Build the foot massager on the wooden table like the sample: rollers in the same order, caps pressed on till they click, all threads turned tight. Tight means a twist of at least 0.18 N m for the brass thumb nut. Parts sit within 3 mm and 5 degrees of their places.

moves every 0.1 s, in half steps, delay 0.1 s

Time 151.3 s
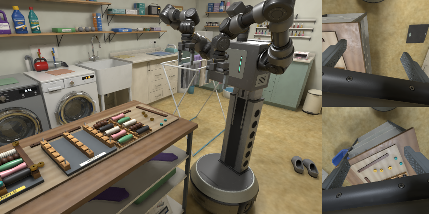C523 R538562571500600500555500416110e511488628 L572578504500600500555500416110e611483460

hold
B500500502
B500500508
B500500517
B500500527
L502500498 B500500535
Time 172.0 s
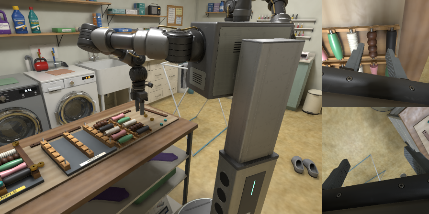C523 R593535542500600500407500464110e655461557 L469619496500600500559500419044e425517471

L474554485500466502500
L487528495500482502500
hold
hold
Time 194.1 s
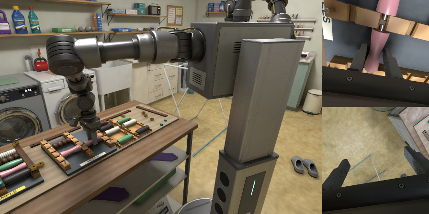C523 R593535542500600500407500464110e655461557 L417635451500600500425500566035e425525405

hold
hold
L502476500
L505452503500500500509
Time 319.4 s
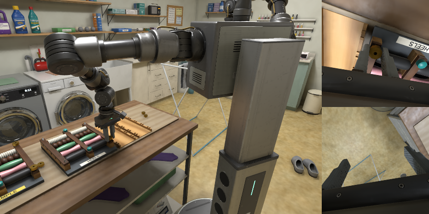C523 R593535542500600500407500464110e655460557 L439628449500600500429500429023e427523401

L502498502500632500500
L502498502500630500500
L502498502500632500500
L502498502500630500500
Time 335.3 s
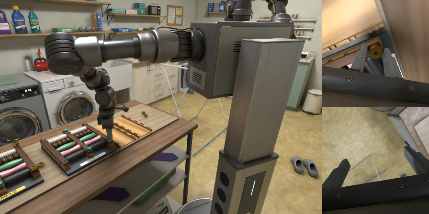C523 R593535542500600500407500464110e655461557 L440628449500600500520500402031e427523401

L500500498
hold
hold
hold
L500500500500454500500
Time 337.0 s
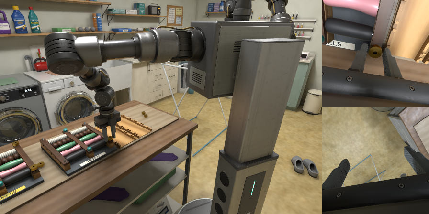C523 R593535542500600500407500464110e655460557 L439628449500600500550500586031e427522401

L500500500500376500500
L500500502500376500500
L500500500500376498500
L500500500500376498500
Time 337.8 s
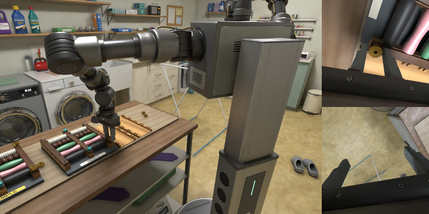C523 R593535542500600500407500464110e655460557 L440628449500600500408500539031e427523400

L498498500500384500500
L500500498500418498500
L500500500500456498481
L500500500500486500500
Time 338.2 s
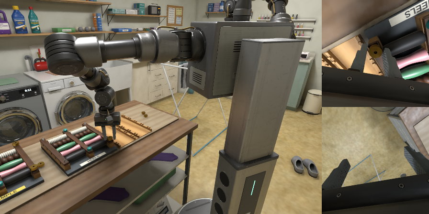C523 R593535542500600500407500464110e655460557 L439628449500600500402500481031e427523400

hold
hold
L502500500500508500500
L502500500500550500500
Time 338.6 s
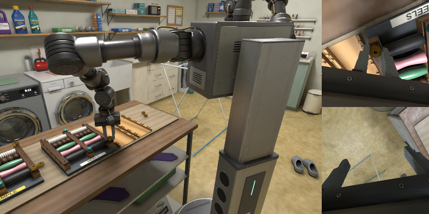C523 R593535542500600500407500464110e655460557 L439628449500600500402500480023e427523400

L502500500500596500500
L502500500500624500500
L502500500500630500500
L500500500500630500500e504504497
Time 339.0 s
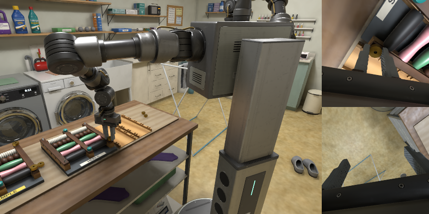C523 R593535542500600500407500464110e655460557 L439628449500600500410500543023e427523401

L500500500500630502500
L500500500500630502500
L500500500500630500500
L500500500500630500500
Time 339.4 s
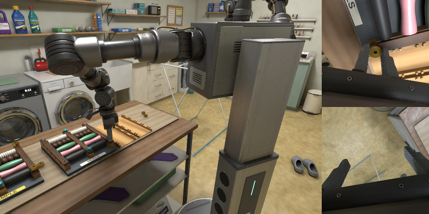C523 R593535542500600500407500464110e655461557 L440628449500600500487500599023e427523401

L500500500502630500500
L500500502502628500500
L500500502502630500500
Re500498500 L500500502502630500500e503504495
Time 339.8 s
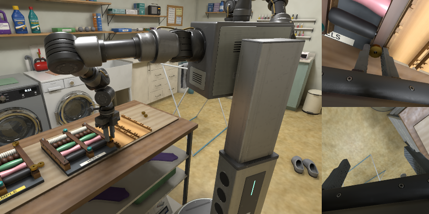C523 R593535542500600500407500464110e655461557 L439628449500600500568500573023e427522401

L500500502502632500500
L500500502502630500500
L500500502500630500500
L502500502500630500500
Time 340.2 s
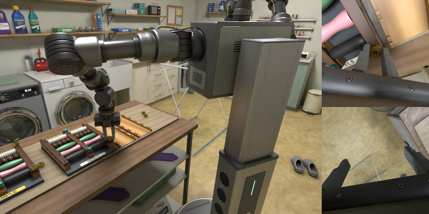C523 R593535542500600500407500464110e655460557 L439628449500600500600500493026e427523401

L502500500500624500500
L502500500502588500500
L500500498500546500500
hold
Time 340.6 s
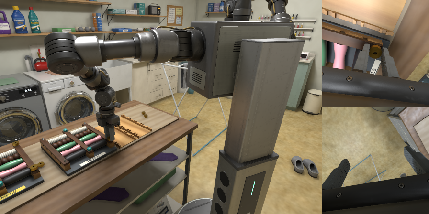C523 R593535542500600500407500464110e655460557 L440628449500600500577500436024e427522401

L500498500500506500500
hold
hold
hold
L500498500500534500500
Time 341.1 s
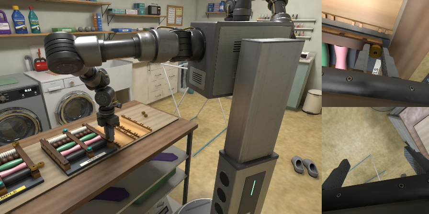C523 R593535542500600500407500464110e655460557 L440628449500600500576500435024e427522401

L500498500500562500500
L500500500500560500500
L500500500500536500500
L500500500500518500500
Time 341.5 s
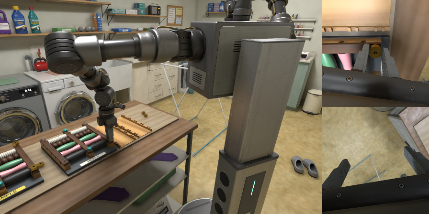C523 R593535542500600500407500464110e655460557 L439628449500600500552500414026e427522401

hold
hold
L500500500500500500510
L500500500500500500506
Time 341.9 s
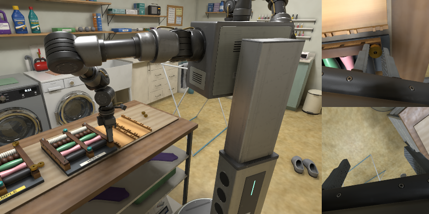C523 R593535542500600500407500464110e655460557 L439628449500600500547500412025e427522401

hold
hold
L502500500500494500500
L502500500500464500500
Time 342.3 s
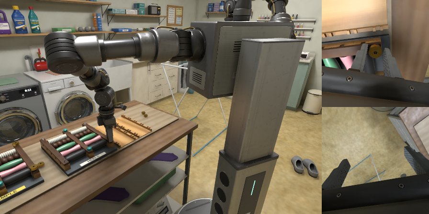C523 R593535542500600500407500464110e655460557 L439628449500600500547500412031e427522401

L500500502500434500500
L500498502500440500500
L500500500500464500500
hold
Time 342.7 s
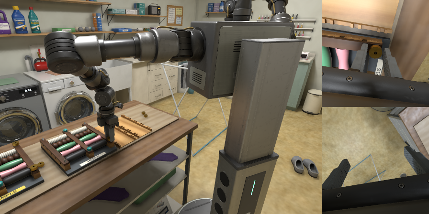C523 R593535542500600500407500464110e655460557 L440628449500600500574500433031e426522401

hold
L500498500500500500500
L500498500500500500482
hold
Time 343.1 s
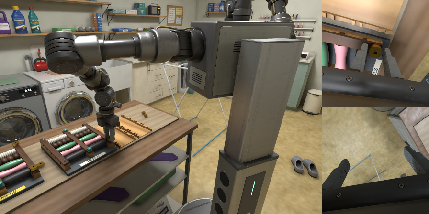C523 R593535542500600500407500464110e655460557 L439628449500600500577500436031e427522401

hold
hold
hold
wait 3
L500500500500506500500
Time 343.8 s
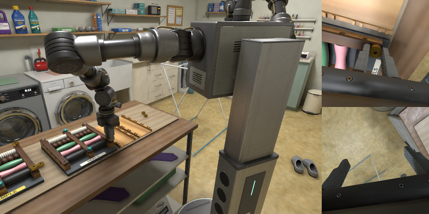C523 R593535542500600500407500464110e655460557 L439628449500600500577500436024e427522401

L500500500500512500500
L500500500500514500500
hold
hold
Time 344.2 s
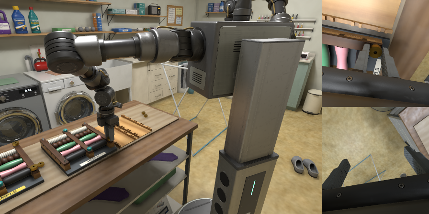C523 R593535542500600500407500464110e655460557 L439628449500600500573500432024e427522401

hold
L500500500500504500510
L500500500500502500509
L500500500500502500500
hold
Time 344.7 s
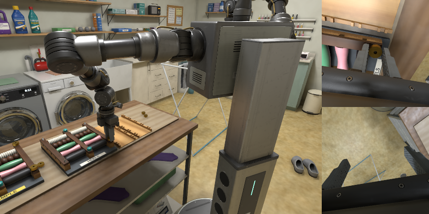C523 R593535542500600500407500464110e655460557 L439628449500600500573500431033e427522401

hold
hold
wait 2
L500484500
L504472507500496500507
